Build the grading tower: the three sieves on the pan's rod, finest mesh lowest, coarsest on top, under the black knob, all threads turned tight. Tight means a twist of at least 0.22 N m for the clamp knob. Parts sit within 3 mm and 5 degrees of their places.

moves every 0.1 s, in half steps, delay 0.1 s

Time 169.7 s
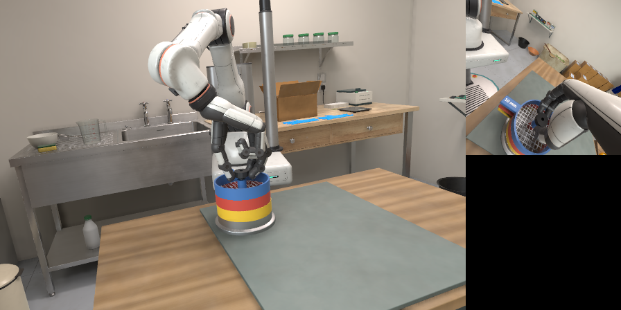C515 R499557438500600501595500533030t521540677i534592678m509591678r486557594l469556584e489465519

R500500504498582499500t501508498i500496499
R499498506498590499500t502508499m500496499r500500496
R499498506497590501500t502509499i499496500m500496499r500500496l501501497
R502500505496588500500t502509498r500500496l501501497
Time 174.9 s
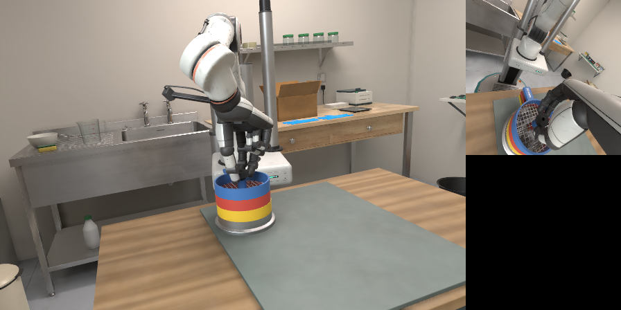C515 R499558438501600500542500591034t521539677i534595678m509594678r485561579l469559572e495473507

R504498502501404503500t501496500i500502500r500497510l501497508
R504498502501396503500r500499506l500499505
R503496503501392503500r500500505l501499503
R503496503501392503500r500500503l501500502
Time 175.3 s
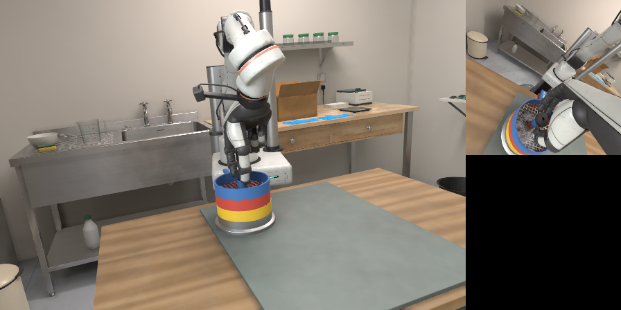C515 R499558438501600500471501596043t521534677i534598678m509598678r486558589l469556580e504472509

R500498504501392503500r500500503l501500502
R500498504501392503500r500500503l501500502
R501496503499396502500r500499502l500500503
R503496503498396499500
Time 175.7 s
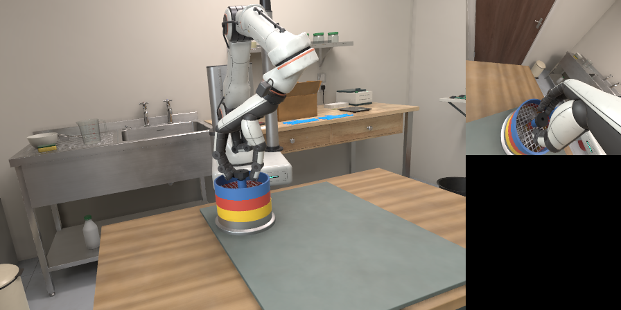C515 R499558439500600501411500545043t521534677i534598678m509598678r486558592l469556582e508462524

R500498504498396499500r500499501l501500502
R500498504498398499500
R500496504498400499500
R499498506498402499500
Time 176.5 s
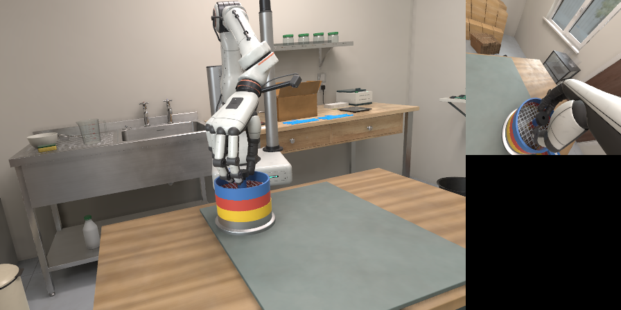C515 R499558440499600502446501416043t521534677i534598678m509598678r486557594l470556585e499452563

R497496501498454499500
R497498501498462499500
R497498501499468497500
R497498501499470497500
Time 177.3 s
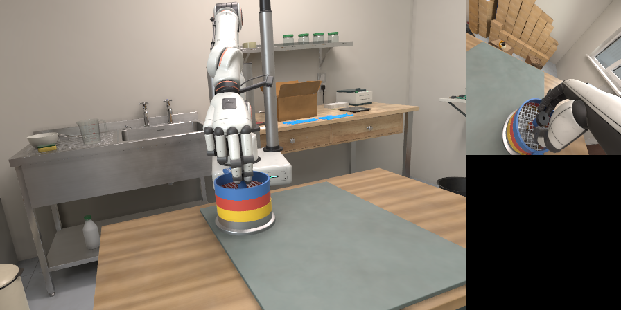C515 R499558440499600501502501400043t521534677i534598678m509598678r486557594l470556585e499452567

R498498499500468500500
R499500502501466498500
R499500502501460498500
R497498501501454498500
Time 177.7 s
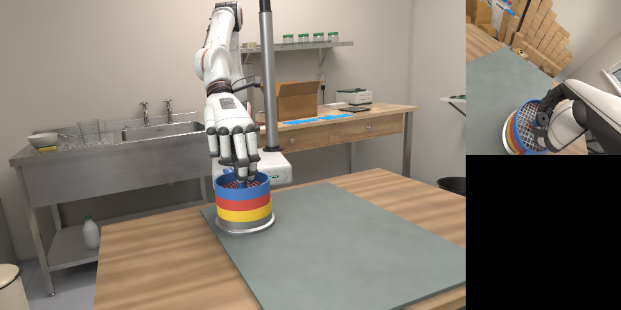C515 R499558439499600501524501403043t521534677i534598678m509598678r486557594l470556585e499452564

R497498501501448498500
R498500499501444498500
R498500499501436498500
R497500501501426498500
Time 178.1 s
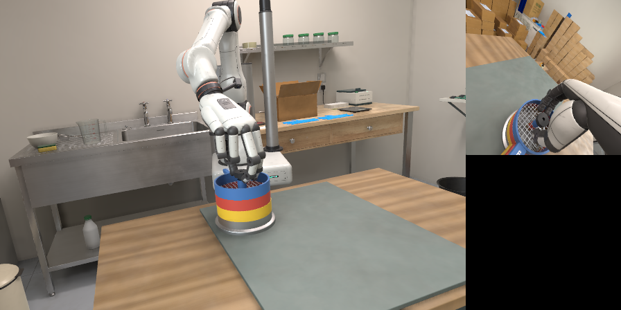C515 R499557439499600500561500421043t521534677i534598678m509598678r486557594l470556585e496453555

R497502501503420499500
R497502501503414499500
R498500499503412499500
R498500499504410500500
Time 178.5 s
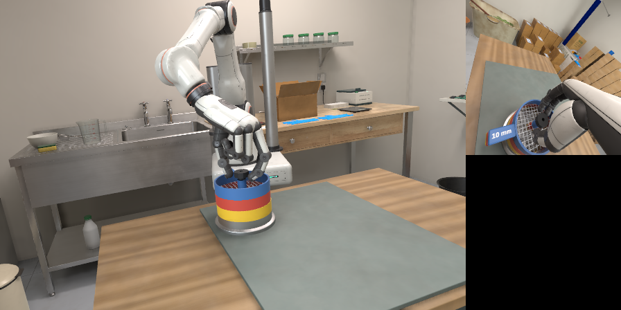C515 R499557439499600499595500469043t521534677i534598678m509598678r486557594l470556585e491456538

R499502502504414500500
R499502502504422500500
R499500502506450501500
R497500501505480502500
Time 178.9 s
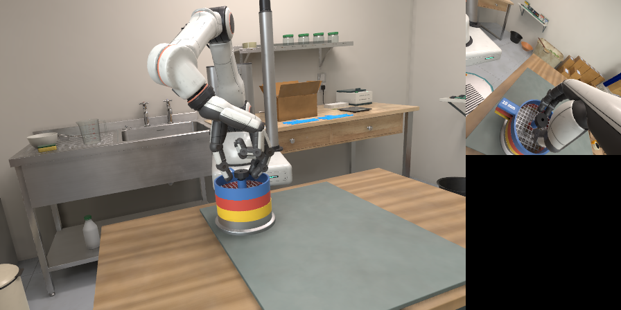C515 R499557439501600498595500532043t521534677i534598678m509598678r486557594l470556585e489464521

hold
hold
R499500502502502501500t500502500i500499500m500498500
R500500500500504500500t500507500i500494500m500495500
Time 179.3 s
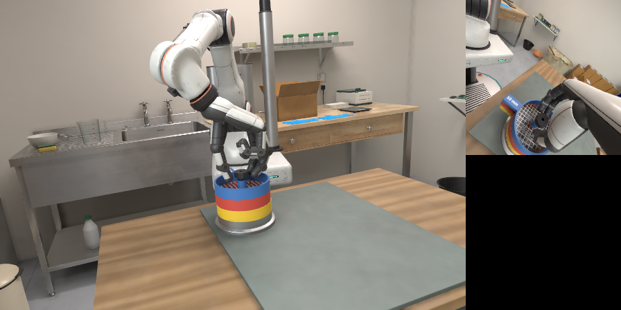C515 R499558439500600500591500541043t521534677i534598678m509598678r486557594l470556585e490466518

R499498502500504500500t500510500i500491500m500495500
R499498502500504500500t500504500i500496500m500495500
R499498502500508500500i500496500m500495500
R499498502500516500500t500503499i500499499m500499499l500500499
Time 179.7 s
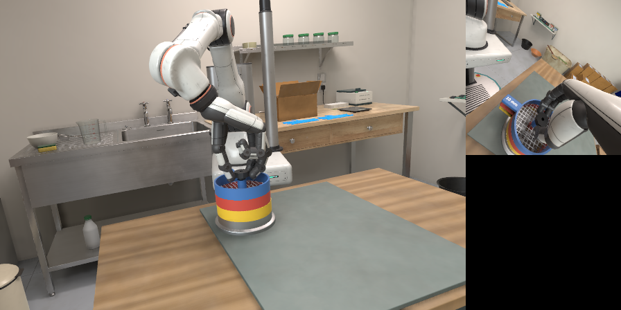C515 R499558438500600500592500538030t521541677i534592678m509593678r486557594l470556585e489466518

R498498504499542502500t501507498i499497499m500498498r500501496l500500497
R500500504497568501500t501511497i499496499m500497498r500500496l501500496
R499500506498582499500i499495499r500500496l501501496
R499500506498588499500m500496499r500500496l501501496
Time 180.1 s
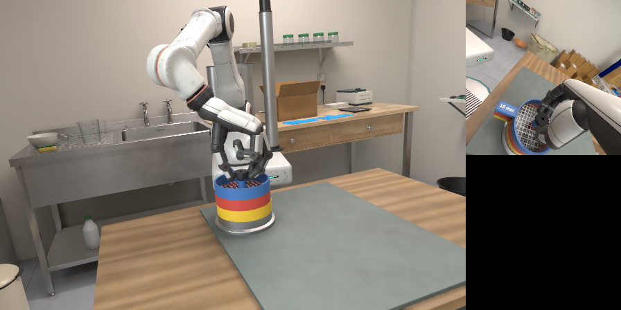C515 R498558438499600501600501509028t521542676i534592678m509591677r486557591l470556582e489462525

R502500505497590501500t503509498r500500496
R502500505496588500500i499495499r500501496l500501497
R502500505496580500500r500501496l500501497
R502500505497574503500
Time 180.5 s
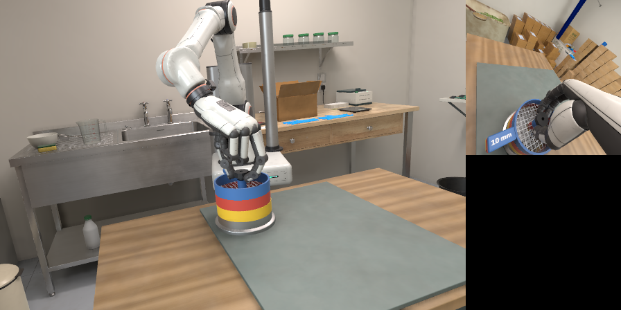C515 R498558439500600502584501445028t520542676i533591678m509591677r486557586l470557578e493455544

R502500505497566503500r500501496l500501497
R502500505497560501500
R503500503497552501500r500501497l500501497
R503502503499546502500r499502498
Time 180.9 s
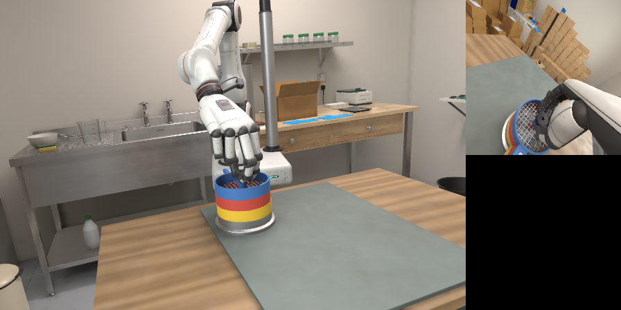C515 R498558439501600501546501411028t520542676i533592678m509591677r486559582l469559574e497453558

R502502505499540502500
R503502503499536502500
R503500503499532502500
R503500503501530503500
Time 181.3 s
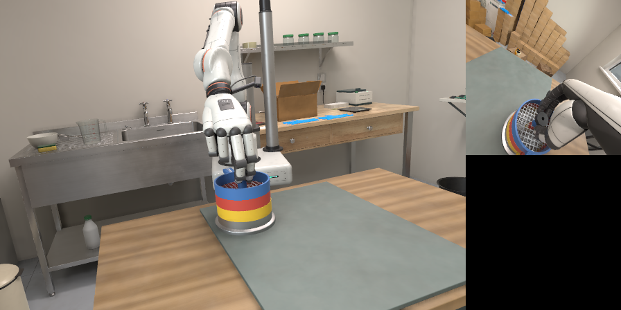C515 R499558439501600500516500401028t520542676i533592678m509591677r486560580l469559572e499452565

R503502503501528503500
R503502503499528502500
R503500503499530502500
R501500503502530501500t504509498i499494498r500501499
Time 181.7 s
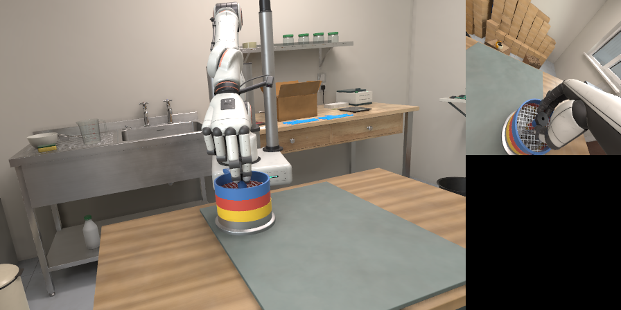C515 R499558439500600500493500400028t520542676i533592678m509591677r486560580l469559572e499452567

R502502501502532501500
R504502502501536503500
R503500503501544503500
R504500502502554501500
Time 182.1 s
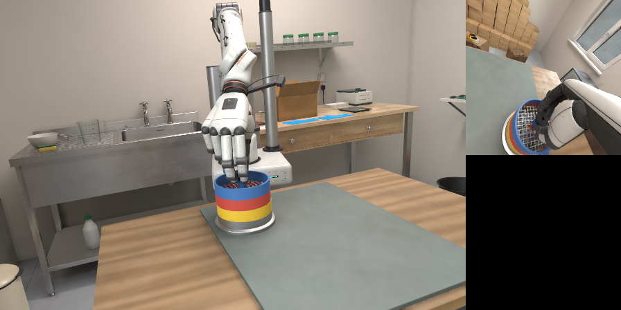C515 R499558439500600500469500405028t521542676i533592678m509591677r486561579l469559572e498452567

R502500501502568501500
R503500499501582503500
R503500499501592503500
R501500498501596503500
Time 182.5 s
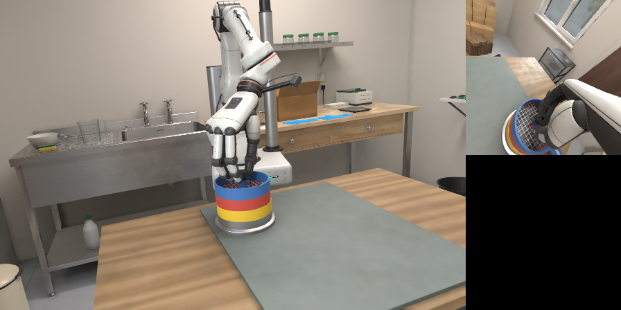C515 R499558439501600500427501432028t522543676i533592678m509591677r486561579l469559572e500453559

R501500498501600503500
R501500498504602502500
R499500497504604502500
R499500497502604501500
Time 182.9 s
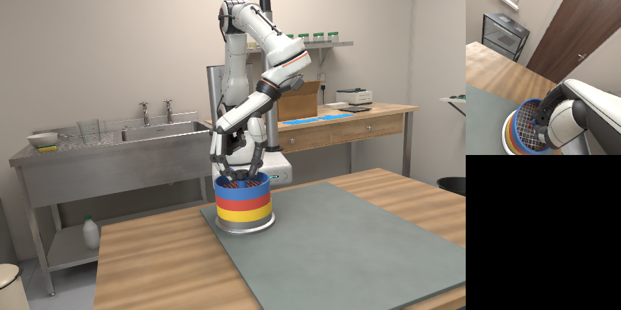C515 R499558439500600499400500500028t522542676i533592678m509591677r486561579l469559572e506457538

R499500497502604501500
R496500498503606499500
R496500498501608498500
R496500500501610498500
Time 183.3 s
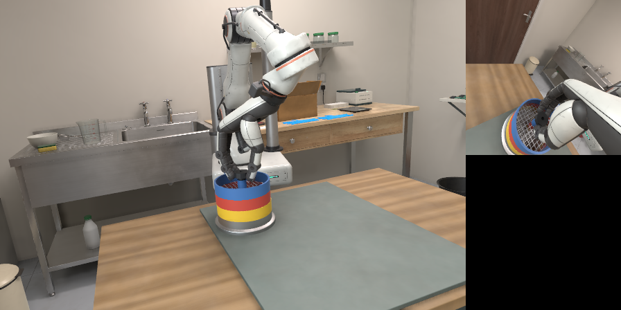C515 R500558438499600500430500571028t522542676i533592678m509591677r486561579l469559572e508467517

R496500500501608498500
R496500500501604498500
R495500502501596498500
R497498503499590497500
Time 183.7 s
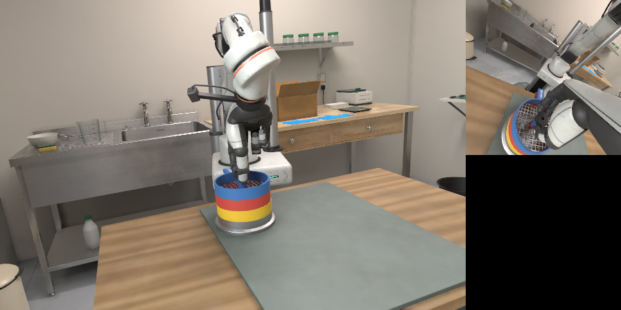C515 R499558438499600500503500600028t522542676i533592678m509591677r486561579l469559572e501474506

R497498503498580499500
R497500503499566497500
R497498503499540497500
hold
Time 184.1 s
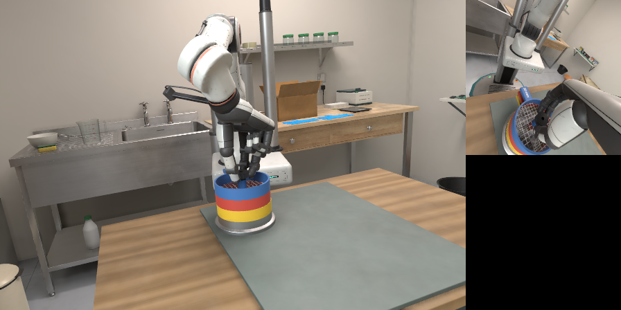C515 R499558438498600501555500584028t522542676i533592678m509591677r486561579l469559572e493472508

R498500504498502499500
hold
Rt502508499m499498500
Rt501506499i500495499
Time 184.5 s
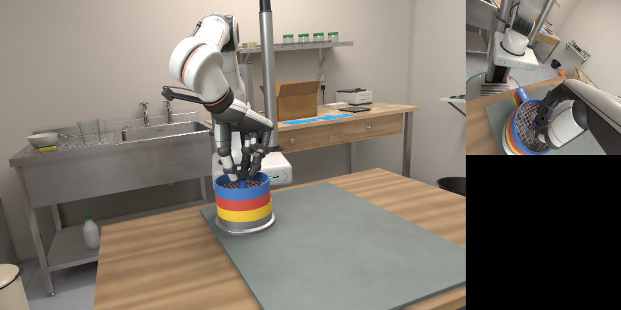C515 R499558438499600501564500577028t522542676i533592678m509591677r486561579l469559572e493472509

Rt500502500i500498500m500499500
R498500504500498500500t500499500i500501500m501500500
R499500502500494500500i500501500m501501500
R499500502500488500500t501498500i500502500m500502500
R499498502500466500500t501498500i500503500m500503500
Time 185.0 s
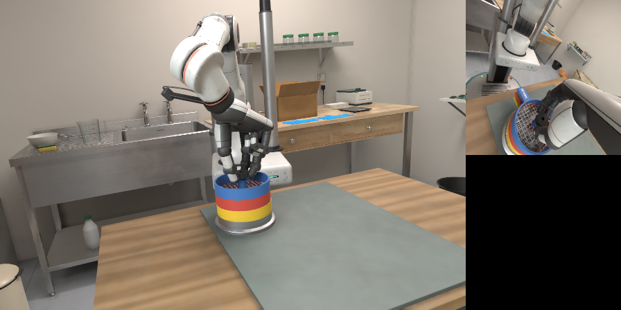C515 R499558438500600500562500579031t521541676i534593678m509592678r486561579l469559572e493472509

R501498503500442500500t500496500i500504500m500505500
R504498502500426500500
R504498502502418501500t500497500r500499502l500499502
R502498501502410501500t500498500i500501500m500501500r501495505l501496504
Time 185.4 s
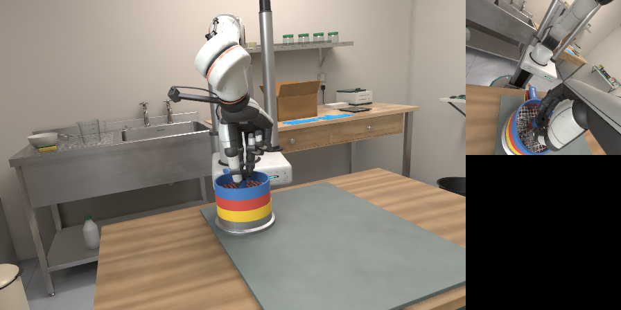C515 R499558438501600499521500598039t521537677i534597678m509597678r486561579l469559572e497473507

R502498501502402501500t500498500m500501500r500497509l500499506
R503496503501396503500i500501500r500499505l501499504
R503496503501396503500r500500503l500501505
R503498503499396502500r500500503l501498506
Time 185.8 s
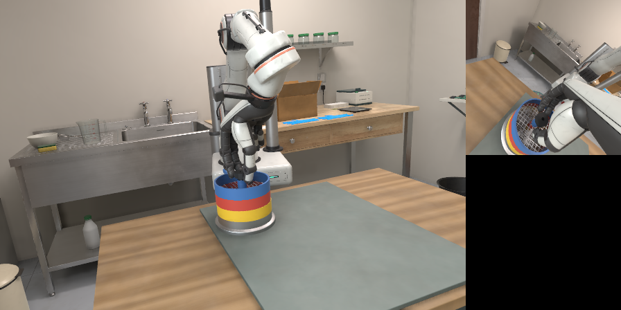C515 R499558438501600500457500590042t521535676i534598678m509598678r486557587l469557578e505471511

R501498503499396502500
R500496504499400502500r500500503l501499504
R500496504499400502500r500500503
R500498504500400500500r500500503
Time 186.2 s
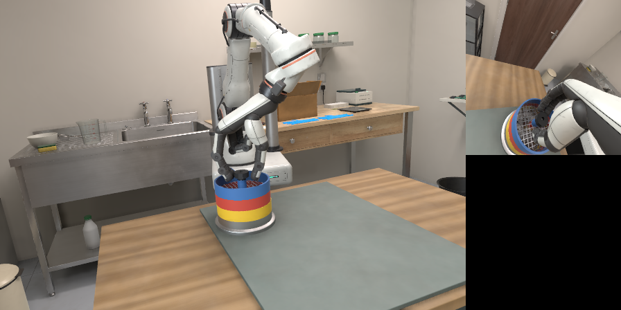C515 R500558439500600501403500525042t521535676i534599678m509598678r486557591l470555584e508461527

R501498503500402500500
R500496504498404499500
R500496504496406498500r500500501
R499496506496408498500
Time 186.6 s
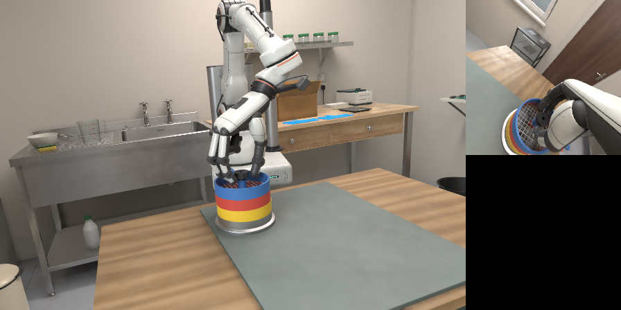C515 R500558439500600502408501461042t521535676i534599678m509598678r486557593l470555585e503454548

R500498504496412498500
R498498504496426498500
R498498504498440499500
R499496502498450499500
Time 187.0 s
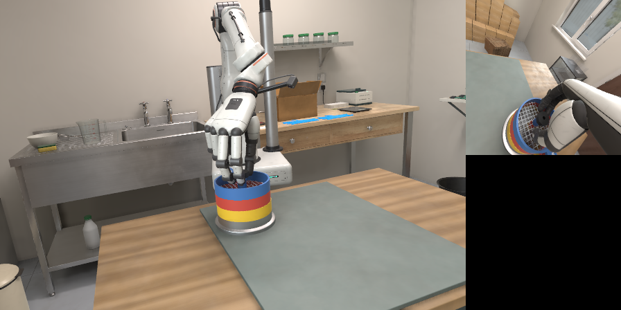C515 R499559440499600501455501411042t521535676i534599678m509598678r486557594l470555585e499452564

R497496501497458497500
R497496501497464497500
R497498501498470499500
R497498501498472499500
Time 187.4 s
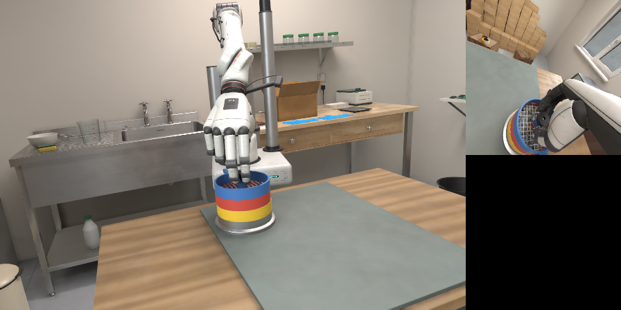C515 R499558440499600501485501401042t521535676i534599678m509598678r486557594l470555585e498452567

R497498501499474497500
R497498501501474498500
R497500501501472498500
R498500499499470497500
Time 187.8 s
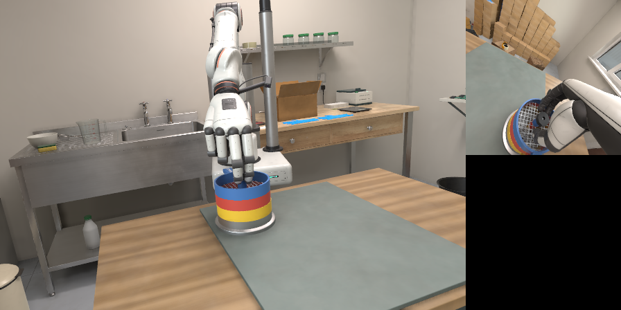C515 R499558440499600501506501400042t521535676i534599678m509598678r486557594l470555585e499452567

R497498501498470499500
R499498502500468500500
R499498502501462498500
R498500499501456498500
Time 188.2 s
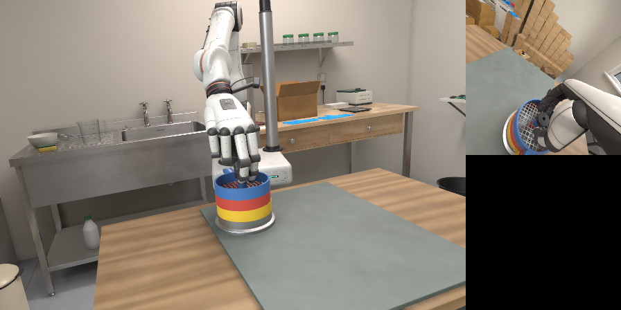C515 R499558440499600500530501405042t521535676i534599678m509598678r486557594l470555585e499452564

R498500499501452498500
R497500501501446498500
R497500501501440498500
R497500501501432498500
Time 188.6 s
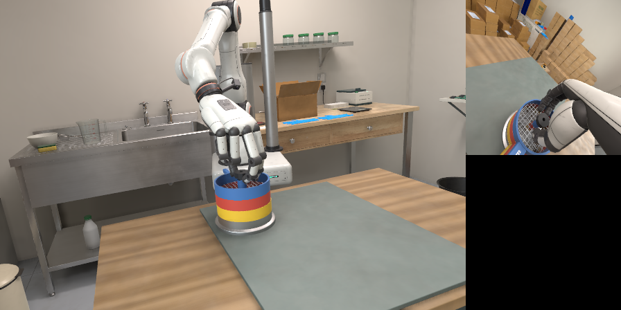C515 R499558439499600500564500423042t521535676i534599678m509598678r486557594l470555585e497453556

R497500501503426499500
R496500500503426499500
R498500499503432499500
R499502502503458499500
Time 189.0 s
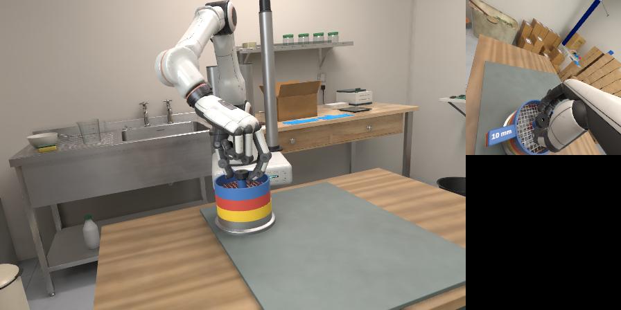C515 R499558439500600499594500467042t521535676i534599678m509598678r486557594l470555585e492456540

hold
R498500504
R499498502502500501500
hold
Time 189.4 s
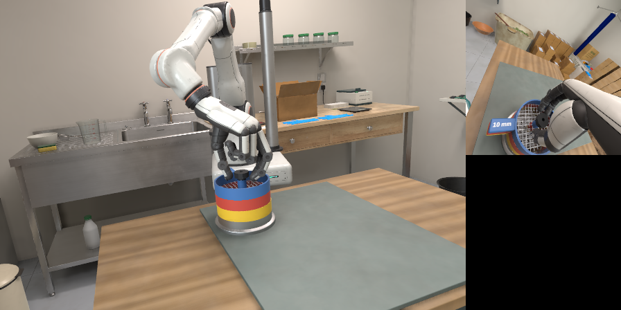C515 R499558439500600500598500479042t521535676i534599678m509598678r486557594l470555585e490458534

R499498502t500502500i500498500m500497500
R496496498500502500500t500505500i500492500m500495500
R496496494i500494500m500495500
R498496495500504500500t500504500i500495500m500495500
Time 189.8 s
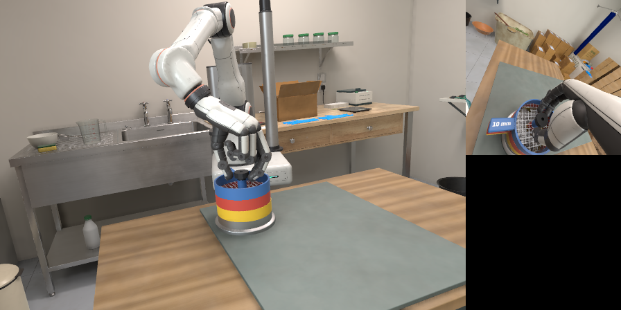C515 R498558438500600500598500478035t521538676i534594678m509595678r486557594l470555585e490458534

R498498499500504500500t500504500i499500500m500495500
R499498502500508500500i499500500
R498500504500516500500t500504500
R498500504499540502500t500502499i500496499m500499499r500500499l500500499
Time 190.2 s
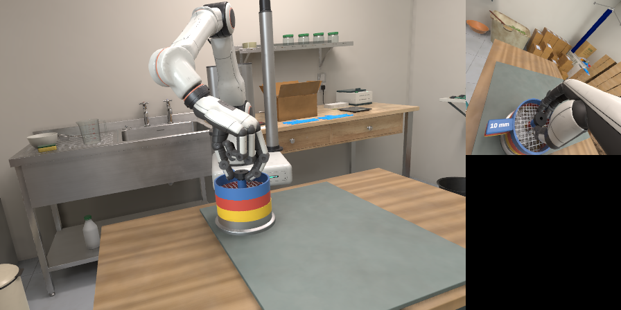C515 R498558438500600501596500473029t521541677i533594678m509590678r486557594l470555585e490458534

R498500504497564501500t501506498i500494498m500497498r500500496l501500496
R499500506497574501500t501509497i500492498m499495498
R499500506497574501500t502509498i499494499r500500496l501501496
R499498506497568501500t503509498r500500496l501501496
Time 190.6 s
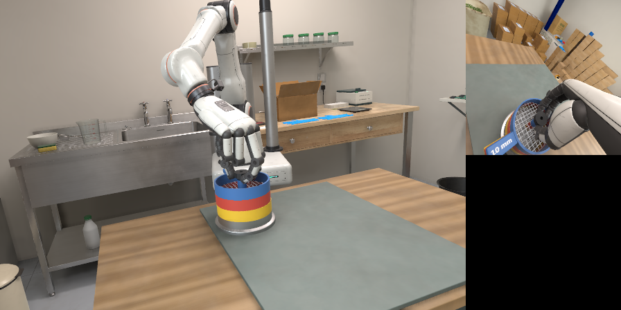C515 R498558438500600501579501438027t520542676i534592678m509589677r486557590l470556582e494454546

R499498506497562501500m500498499r500500496
R502500505497554501500i499494498r500501496l500501497
R502500505499548502500r499501496l500501497
R503500503499542502500
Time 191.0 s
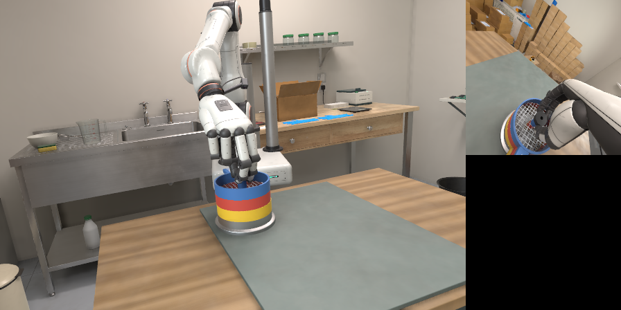C515 R498558438501600501537500407026t520543676i534592678m508588677r487557585l470557577e497452559

R503500503499538502500r499501496l500501497
R503500503499534502500
R503500503499530502500r500502498l500501497
R503500503499528502500
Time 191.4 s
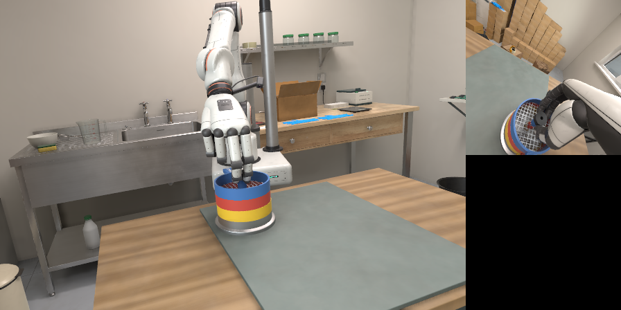C515 R498558439501600501510500400026t520543676i534592678m508588677r486558581l469558574e499452565

R504498502499528502500t504509499r500502499l500501499
R504498502499528502500
R502500501500528500500t505509498r499502499
R504500502502530501500
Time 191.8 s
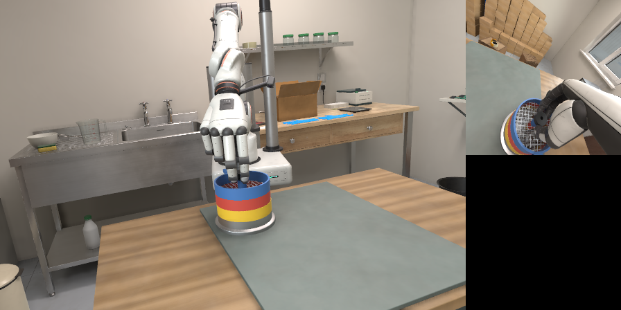C515 R498558439500600500488500401026t519543676i534592678m508588677r486560580l469559572e499452567

R504500502501532503500
R504500502499538502500
R504500502500544500500
R504500500502554501500
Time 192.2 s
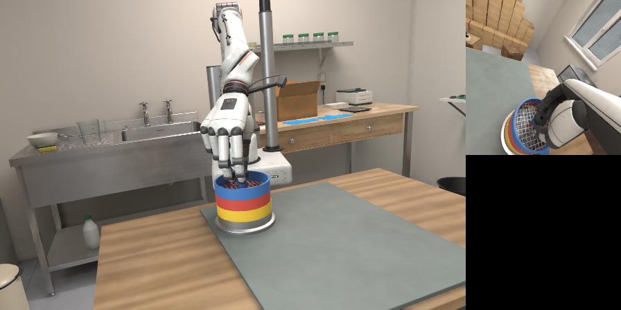C515 R498558439501600500462500407026t520544676i534593678m508588677r485561580l469560572e498452567

R504500500501566503500
R505500498501578503500
R503498497501588503500
R503498497501594503500
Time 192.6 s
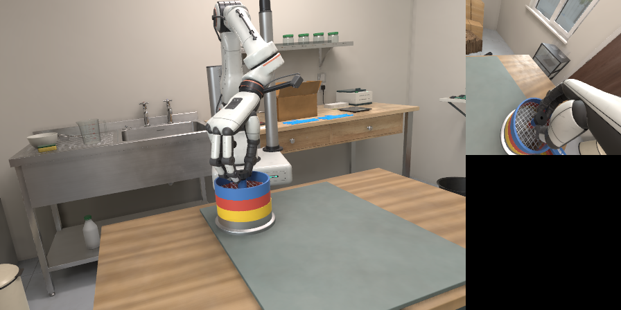C515 R498558440501600500420501439026t520543676i534592678m508588677r485561580l469560572e500453559

R504498495501596503500
R502498495501592503500
R502498495502576501500
R500498496502546501500
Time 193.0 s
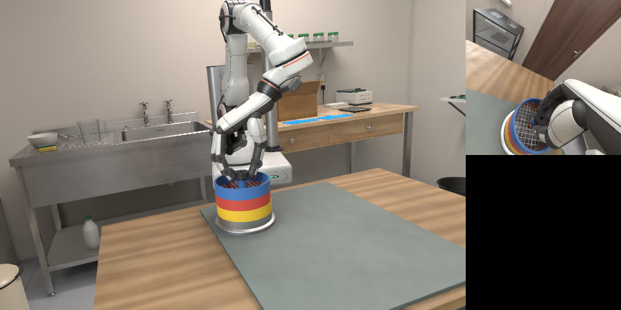C515 R499558440500600499400500497026t520543676i534592678m508588677r485561580l469560572e506456539

Rt506509498i499493499
hold
hold
R498500499500500500500t507518495i498488497m500493498r500500501l501499501
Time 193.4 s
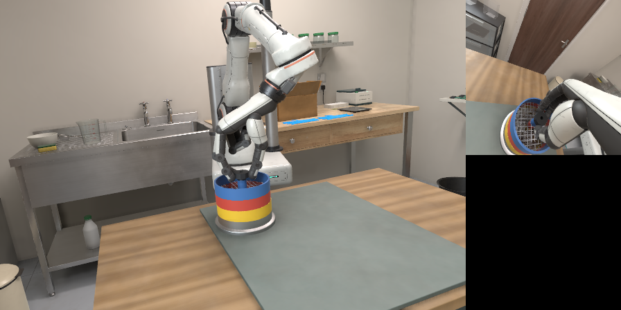C515 R500558440500600500402500518026t520543676i534592678m508588677r485561580l469560572e507459532

R500502500500502500500t508531489i497481494m500487495
R500502500500504500500t508537486i497479493m500485494
R498502499500508500500t508538485i497477492m500485494r500500499
R499502497500524500500l500501499
